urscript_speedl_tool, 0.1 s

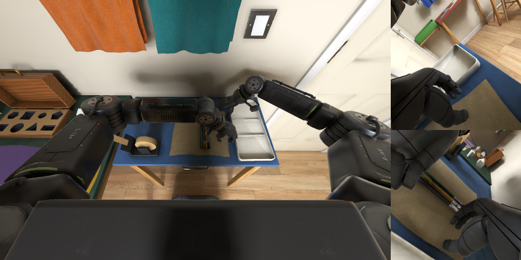R 132 503 392, 0 100 0, -100 0 3, 28, tips 13 19 105, 20 60 105, 5 60 105, -8 34 55, -18 33 50. L 127 503 258, 0 100 0, -100 0 3, 28, tips 13 -20 104, 20 -60 105, 5 -60 105, -8 -34 56, -18 -33 50. Base. Head 0 58. Camera 1337, 0 85 53, 100 0 0

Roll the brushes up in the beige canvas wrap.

speedl(in_tool([0.000, 0.000, 0.000, 0.00, 0.00, 0.00]), a=5) # right
rq_move(166) # right
set_thumb([0.000, 0.000, 0.000]) # right
set_index([0.000, 0.000, 0.000]) # right
set_middle([0.000, 0.000, 0.000]) # right
set_ring([0.000, 0.000, 0.000]) # right
set_little([0.000, 0.000, 0.000]) # right
speedl(in_tool([0.000, 0.000, 0.000, 0.00, 0.00, 0.00]), a=5) # left
rq_move(167) # left
set_thumb([0.000, 0.000, 0.000]) # left
set_index([0.000, 0.000, 0.000]) # left
set_middle([0.000, 0.000, 0.000]) # left
set_ring([0.000, 0.000, 0.000]) # left
set_little([0.000, 0.000, 0.000]) # left
set_base([0.000, 0.000, 0.00])
set_head([0.00, 0.00])
